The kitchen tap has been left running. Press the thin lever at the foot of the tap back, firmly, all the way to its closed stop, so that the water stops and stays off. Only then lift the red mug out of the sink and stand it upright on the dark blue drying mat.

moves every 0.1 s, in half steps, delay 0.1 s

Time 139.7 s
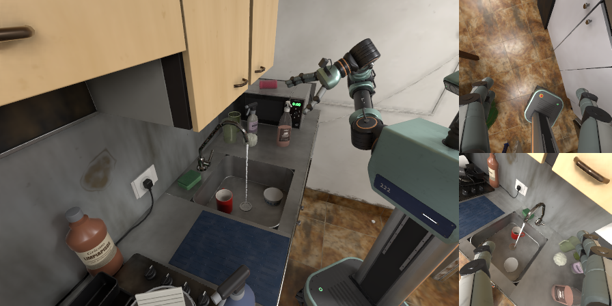C535 R560569441419558506479461590126t500425646i512574647m488574647e645573496 L613619268479596482429498570126t500575645i512426647m488426647e701557256

hold
R500496500 L500496500
R500488500e500490500 L500488500e500490500
R502476500e496478503 L502476500e499480496
R502466500e494468503 L500466500e499468496
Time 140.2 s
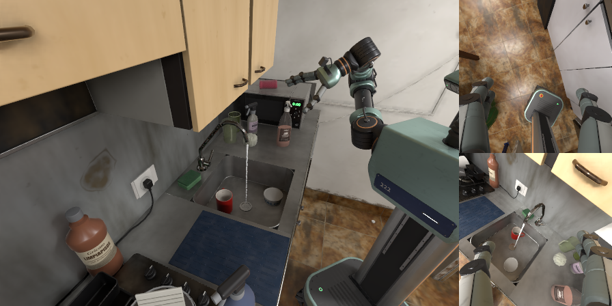C535 R559568441419558506479461590126t500425646i512574647m488574647e646572496 L613617268479596482429497570126t500575645i512426647m488426647e701556256

R500456500e502456498 L500458502e501456504
R500448500e515446491 L500448502e503444514
R502442500e524440485 L500442500e506436519
R502448502e513448494 L502448500e502446510
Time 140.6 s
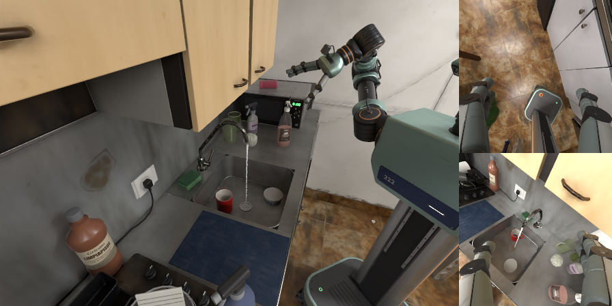C535 R559558441419558506479461590126t500425646i512574647m488574647e647563495 L613608268479596482429498570126t500575645i512426647m488426647e701547257

R502454500e502456500 L502454500e500456502
R500458500e496460503 L500458500e500458498
R498460500e494462503 L498460500e499460496
R500458500e498460500 L500458500e500458500
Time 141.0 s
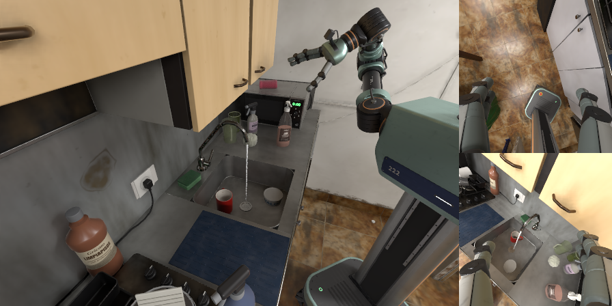C535 R560548441419558506479461590126t500425646i512574647m488574647e649552494 L613598268479596482429498570126t500575645i512426647m488426647e702536258

R500458500e498460500 L500458500e500460498
R502458500e500458500 L502458500e500458500
R502456500e502456500 L500456500e500456502
R500458500e498460502 L500458500e500460498
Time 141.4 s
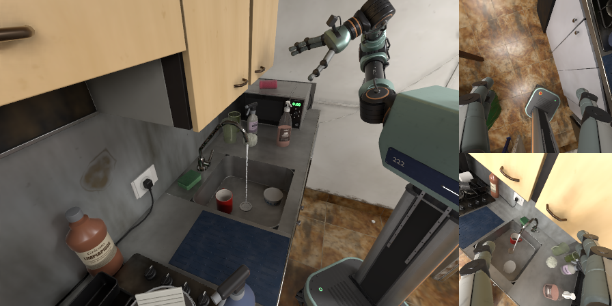C535 R560539441419558506479461590126t500425646i512574647m488574647e648544494 L613589268479596482429498570126t500575645i512426647m488426647e702527258

R500458500e494460503 L500458500e499462496
R500456500e498458500 L500456502e500458500
R500456500e502456500 L500456502e501454504
R500456500e500458500 L502456500e500458500
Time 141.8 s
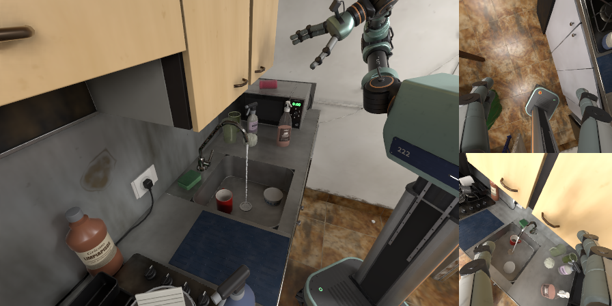C535 R559531441419558506479461590126t500425646i512574647m488574647e648535494 L613580268479596482429497570126t500575645i512426647m488426647e702518258

R502456502e498458502 L502456500e500460498
R502456500e498458500 L500456500e500458498
R500460500e491462506 L500460500e499462494
R500470500e476474515 L500470500e495476483
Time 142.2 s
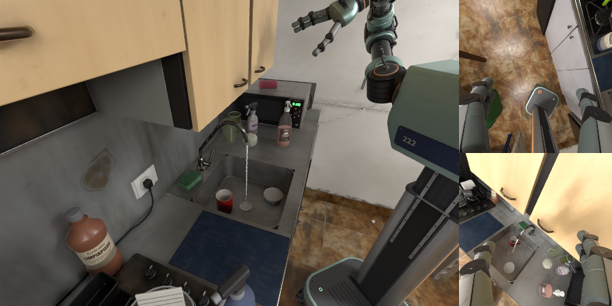C535 R560521441419558506479461590126t500425646i512574647m488574647e648526494 L613571268479596482429498570126t500575645i512426647m488426647e702509258

R500480500e480484512 L500480502e495486485
R500490500
hold
hold
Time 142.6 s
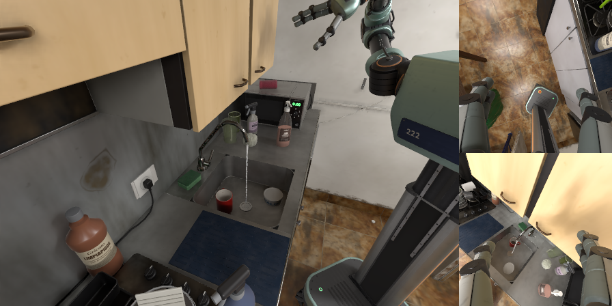C535 R559518441419558506479461590126t500425646i512574647m488574647e645522496 L613568268479596482429498570126t500575645i512426647m488426647e701506255

L502496500
hold
hold
R498502500
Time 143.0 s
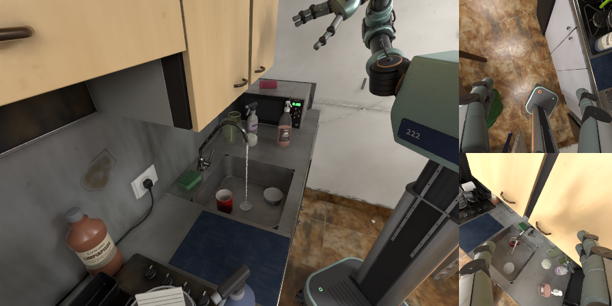C535 R560518441419558506479461590126t500425646i512574647m488574647e645521496 L613568268479596482429498570126t500575645i512426647m488426647e701505256

R493508497499500496500
R488516492498498490500
R482524489495498487500
R475534486495496483500
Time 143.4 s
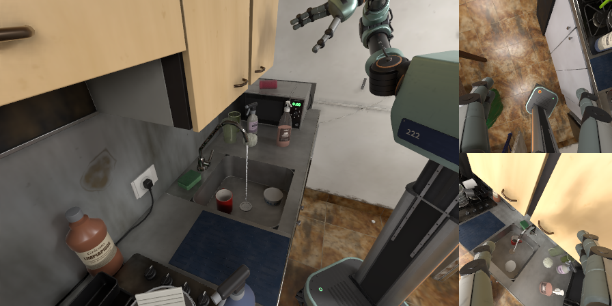C535 R558521440422562505476463590126t500425646i512574647m488574647e643521497 L613568268479596482429498570126t500575645i512426647m488426647e701505256

R470546483494496477500
R468558479495496470500
R469568477494498469500
R473578474492498465500
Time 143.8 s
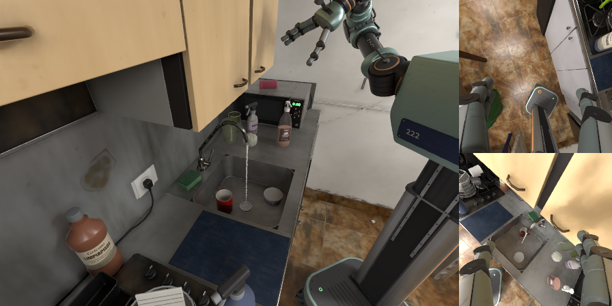C535 R552532436434575500468472591126t500425646i512574647m488574647e629520499 L613568268479596482429498570126t500575645i512426647m488426647e701505256

R475584474491500463500
R479592475493500461500
R487600476492502457500
R498606476492504455500
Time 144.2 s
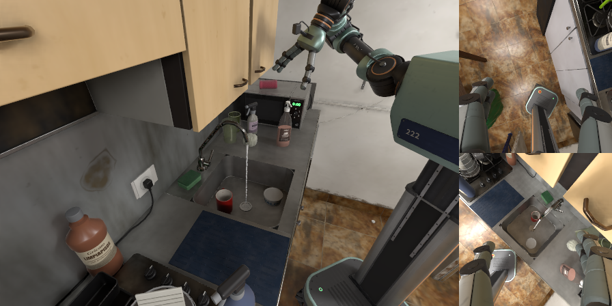C535 R547551430457590495462487592126t500425646i512574647m488574647e609525499 L613568268479596482429498570126t500575645i512426647m488426647e701506256

R506608479494506454500e417580491
R514606479494506456500e429588489
R523602482494506458500e444588484
R532598484496506458500e461586485
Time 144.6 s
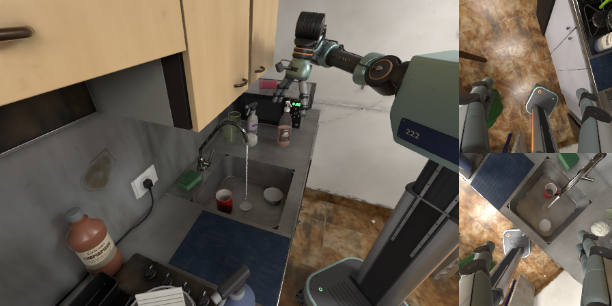C535 R549574425489599491465505593126t500425646i512574647m488574647e591541497 L613568268479596482429498570126t500575645i512426647m488426647e701506256

R536588487497508460500e472580483
R538580487499508464500
R541572488500508467500
R537560491499506472500
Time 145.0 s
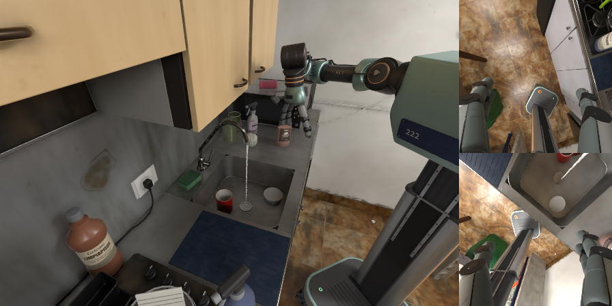C535 R557593422517598489473515595126t500425646i512574647m488574647e585561494 L613568268479596482429498570126t500575645i512426647m488426647e701505256

R534548496500506478500
R528534497501504484500
R522522498500502488500
R512510498
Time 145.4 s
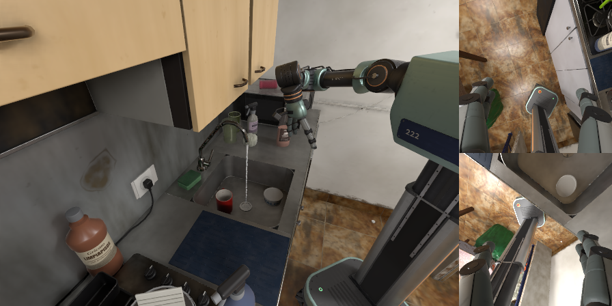C535 R563603421531594488479519596126t500425646i512574647m488574647e586570492 L613568268479596482429498570126t500575645i512426647m488426647e701505256

hold
R502498500500500500500
hold
hold
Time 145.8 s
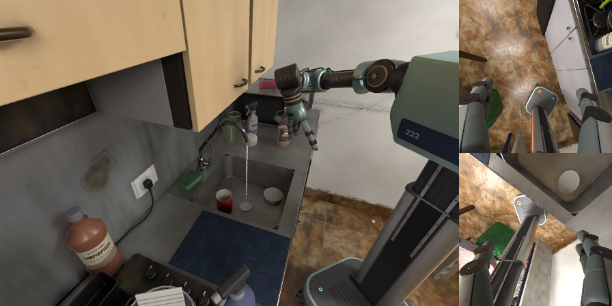C535 R564603421533594488480520596126t500425646i512574647m488574647e586572492 L613568268479596482429498570126t500575645i512426647m488426647e701505256

R494522509507504505500t500506500i500494500m500494500
R483546517512508508500t500512500i500488500m500488500
R470572524514514512500t500511500i500489500m500489500
R459586530517516515500t500509499i500490499m500490499
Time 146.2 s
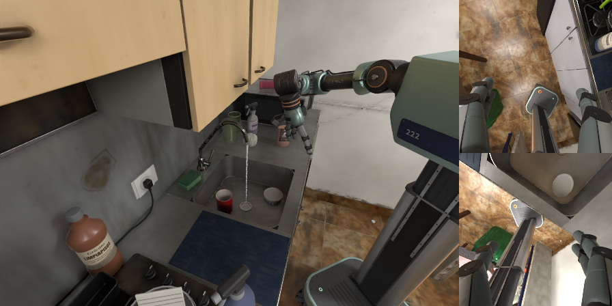C535 R561610423529595492483514598114t500434646i512565647m488565647e587575491 L613568268479596482429498570126t500575645i512426647m488426647e701505256

R456596537520518519500t500507500i500496500m500496500
R457598544522518522500t500506500i500496500m500496500
R460594556527518526500t500499501
R457586565530518529500t500505502i500490501m500490501
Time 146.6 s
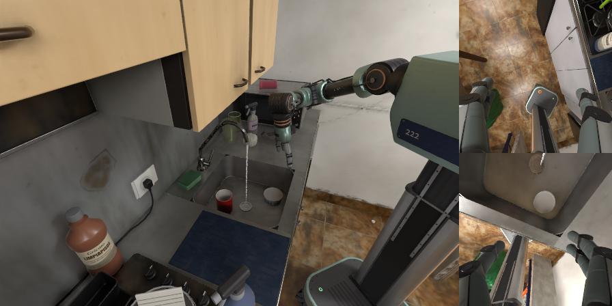C535 R551631432516599503495498600099t500442646i512558647m488558647e593586489 L613568268479596482429498570126t500575645i512426647m488426647e701505256

R451570574529518533500t500501500i500497500m500497500
R439556578527518536500t500502499i500501500m500501500
R427538579526516540500t500508500i500494500m500494500
R416526576522512545500t500500499i500501499m500501499
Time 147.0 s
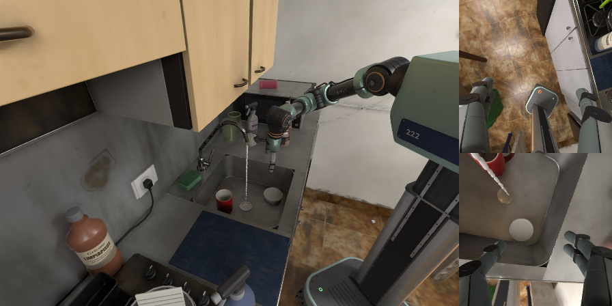C535 R539645448495597522511478597094t500444646i512554647m488554647e599590489 L613568268479596482429498570126t500575645i512426647m488426647e701505256

R412516573519510547500t500504500i500496500m500496500
R407512568515510550500t500497499i500504499m500504499
R401498557506508544500i500503500m500503500
R393482546494506534500
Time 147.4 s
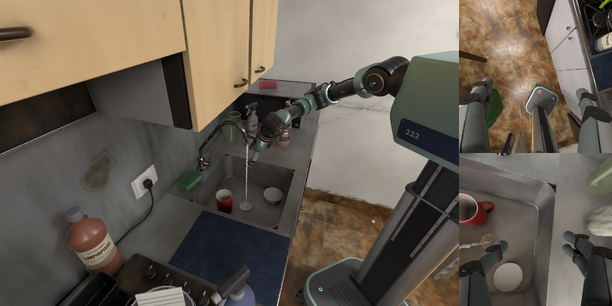C535 R520649463467588535527473592090t500446646i512553647m488553647e602590490 L613568268479596482429498570126t500575645i512426647m488426647e701505256

R390468545485506519500
R393462546481506508500t500499500
R391466538481506518500
R393478528485506531500
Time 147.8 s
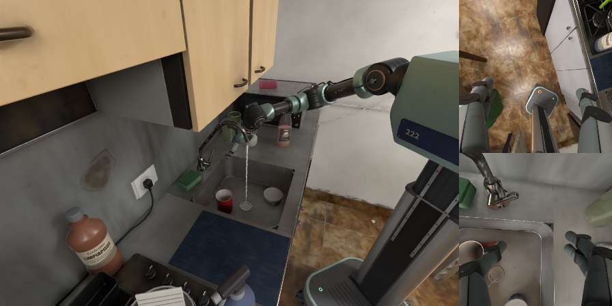C535 R496643473458586528534486593094t500444646i512555647m488555647e595589488 L613568268479596482429498570126t500575645i512426647m488426647e701505256

R406490530492506534500
R427500536496506525500
R450508538499506516500
R471512532500504510500
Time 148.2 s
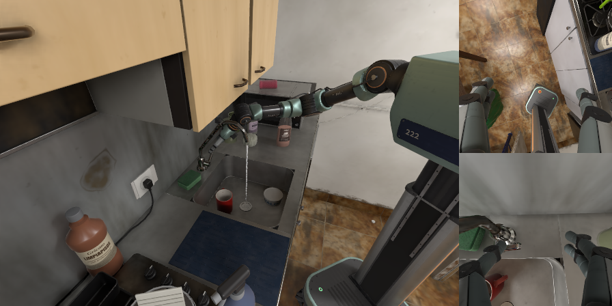C535 R477642480444578526540499592094t500444646i512555647m488555647e589595481 L613568268479596482429498570126t500575645i512426647m488426647e701505256

R489506516501502506500
R497500505
hold
hold
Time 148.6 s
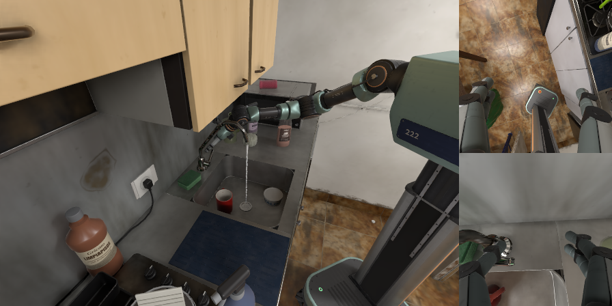C535 R474644483442577527541499591094t500444646i512555647m488555647e588597479 L613568269479596482429498570126t500575645i512426647m488426647e701505256

hold
hold
R504496499
hold
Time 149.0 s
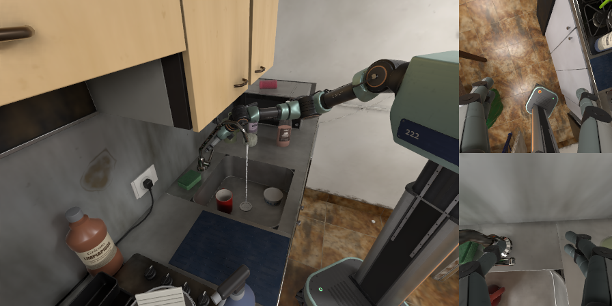C535 R474644483441576527541499591094t500444646i512555647m488555647e588597479 L613568268479596482429498570126t500575645i512426647m488426647e701505256

R504496501
hold
hold
hold
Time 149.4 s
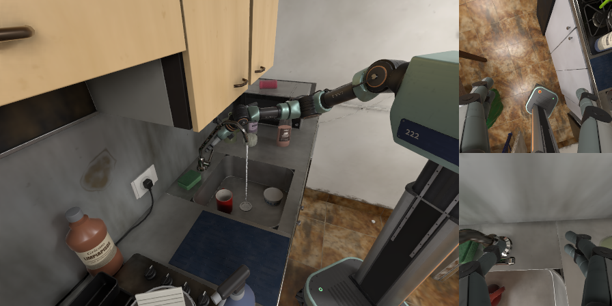C535 R475643483441576527541499591094t500444646i512555647m488555647e588596479 L613568268479596482429498570126t500575645i512426647m488426647e701505256

R505506503
R507516505
R510522508
R508524511
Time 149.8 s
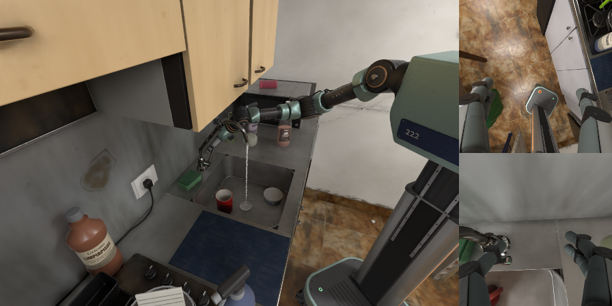C535 R475646484442576527541499591094t500444646i512555647m488555647e588597479 L613568268479596482429498570126t500575645i512426647m488426647e701505256

R509526515
R510526519
R509528517
R508528513
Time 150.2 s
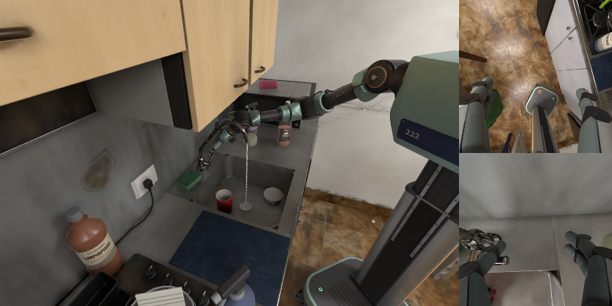C535 R477651487441576527541500591095t500443646i512555647m488555647e590598479 L613568268479596482429498570126t500575645i512426647m488426647e701505256

R506528509
R505524505t500501500
R502516502
R504512501
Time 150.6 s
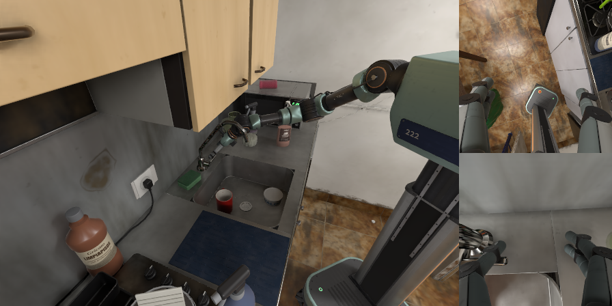C535 R477657488441576527541500591094t500444645i512555647m488555647e590600478 L613568268479596482429498570126t500575645i512426647m488426647e701505256

R504512501
hold
hold
hold
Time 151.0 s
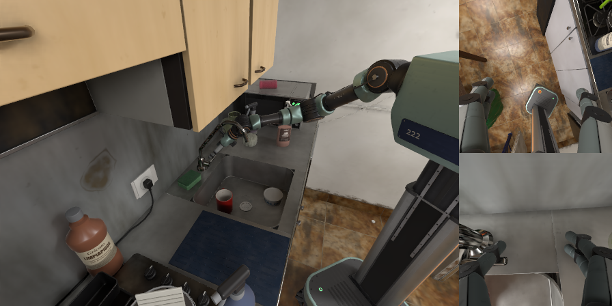C535 R477657488441576526541501591094t500444645i512555647m488555647e590600477 L613568268479596482429497570126t500575645i512426647m488426647e701505256

R508474501502500500500
R511442492500498500500
R507436452495486495500
R512454412490472488500
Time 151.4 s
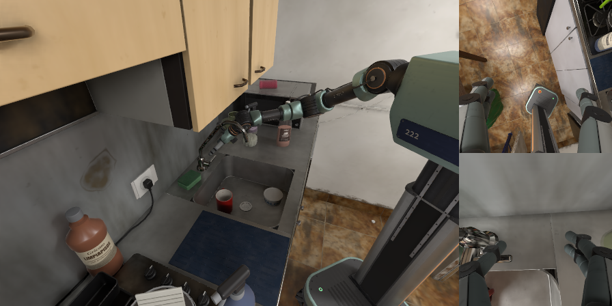C535 R478651487441577525540502591094t500444645i512555647m488555647e591596481 L613568268480596482429498570126t500575645i512426647m488426647e701505256

R534486396488462478500
R559512400488458468500
R572516407490452465500
R570508418490446467500
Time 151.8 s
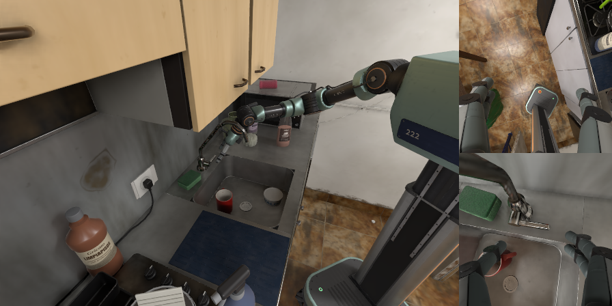C535 R487650466452588503515505599094t500444645i512555647m488555647e592594483 L613568268479596482429498570126t500575645i512426647m488426647e701505256

R541514436488442480500
R509530452485440495500
R491544453485440509500
R488548447489438516500
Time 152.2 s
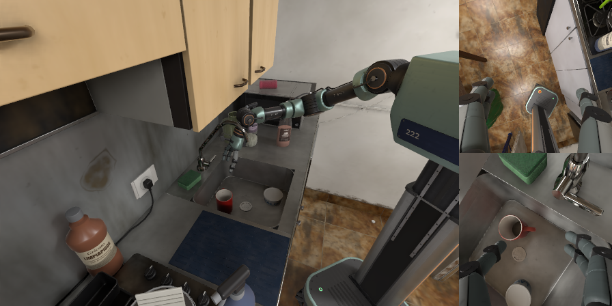C535 R493654452465591478474513596094t500444645i512555647m488555647e592595482 L613568268479596482429498570126t500575645i512426647m488426647e701505256

R491548443492440524500
R495544442493444530500
R497536450496452531500
R496528458497460529500
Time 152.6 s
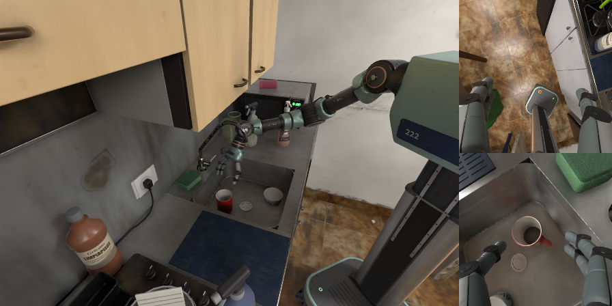C535 R491664439463583458436510576094t500444645i512555647m488555647e591604474 L613568268479596482429498570126t500575645i512426647m488426647e701505256

R496518468500470522500
R498512478501480516500
R500506488499488508500
hold
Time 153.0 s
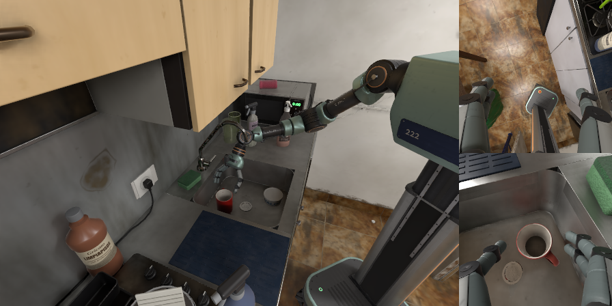C535 R490669433461577450421500562094t500444645i512555647m488555647e591608469 L613568268479596482429498570126t500575645i512426647m488426647e701505256

hold
hold
hold
R501516496
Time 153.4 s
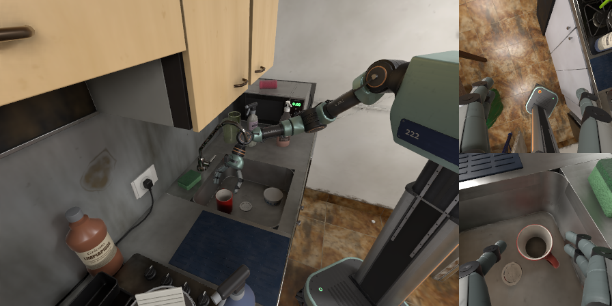C535 R490668433461577449421500561094t500444645i512555647m488555647e591608469 L613568268479596482429498570126t500575645i512426647m488426647e701505256

R499536492
R496548491
R494550491
R495546493
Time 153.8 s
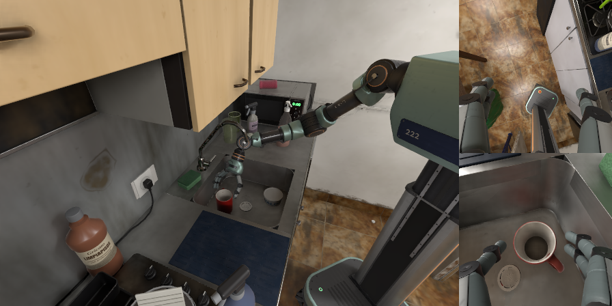C535 R489676431461577449421500561094t500444645i512555647m488555647e589610464 L613568268479596482429498570126t500575645i512426647m488426647e701505256

R497540492
R499530496
R500520498
R502510498
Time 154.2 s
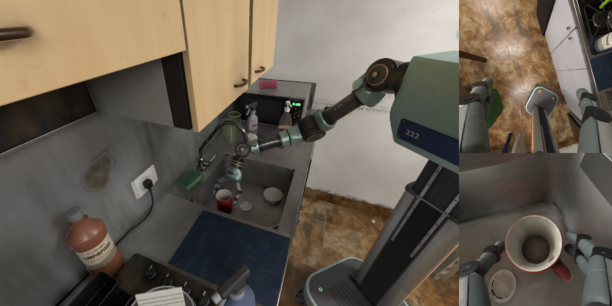C535 R488684430461577449421500561094t500444645i512555647m488555647e586612458 L613568268479596482429498570126t500575645i512426647m488426647e701505256

hold
hold
hold
hold
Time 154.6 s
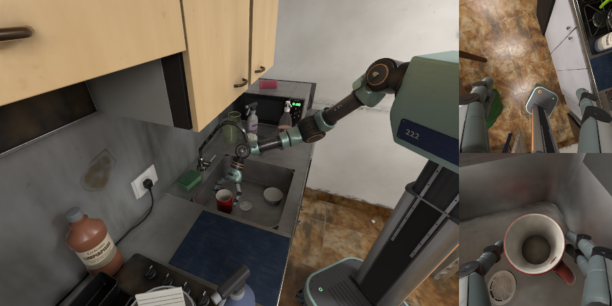C535 R488685430461577449421500561094t500444645i512555647m488555647e586613457 L613568268479596482429498570126t500575645i512426647m488426647e701505256

R500496502
R501496504
hold
hold
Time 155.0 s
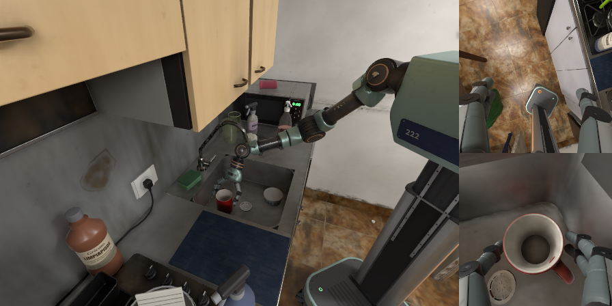C535 R488685430461577449421500561094t500444645i512555647m488555647e586613457 L613568268479596482429498570126t500575645i512426647m488426647e701505256

hold
Rt500508500i500492500m500492500
Rt500512500i500489500m500489500
Ri500489500m500489500
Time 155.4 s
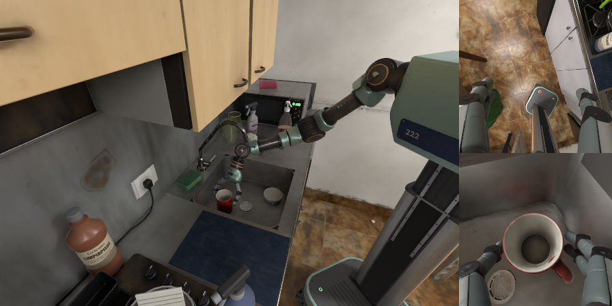C535 R488685430461577449421500561086t500448646i512551647m488551647e586612457 L613568268479596482429498570126t500575645i512426647m488426647e701505256

Rt500500501i500489500m500489500
R500498500t500499500i500498500m500498500
Rt500511500i500492500m500493500
Rt500525497i500486499m500488499
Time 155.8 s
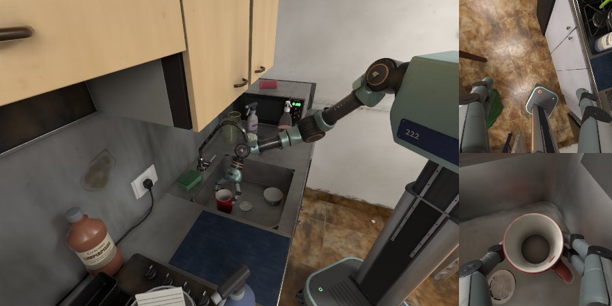C535 R488685430461577449421500561075t500451646i512544647m488543647e585612457 L613568268479596482429498570126t500575645i512426647m488426647e701505256

Rt500525496i500484498m500486498
Rt500529494i500477496m500479496
Ri500476496m500477496
hold
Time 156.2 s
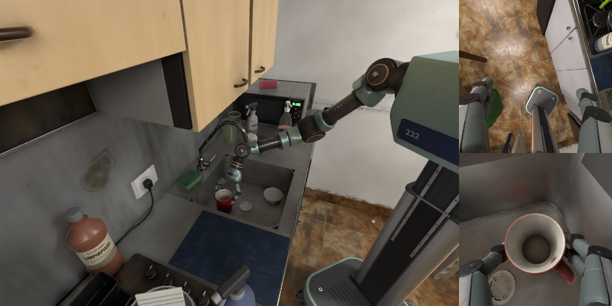C535 R488685430461577449421500561071t500455646i512544647m488543647e585612457 L613568268479596482429498570126t500575645i512426647m488426647e701505256

hold
R503480504
R505460505
R522448496502502502500
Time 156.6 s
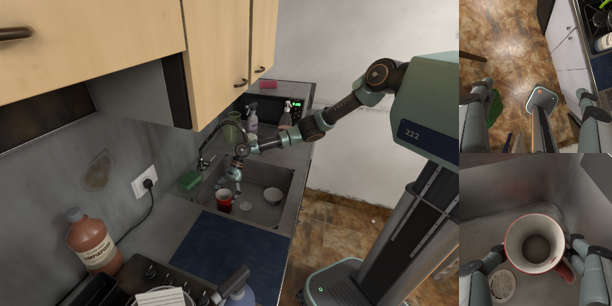C535 R488683431461577449421500561071t500455645i512543647m488542647e586612458 L613568268480596482429498570126t500575645i512426647m488426647e701505256

R545446481502504500500
R567448465500506500500
R577446455498506502500
R578442447496504503500
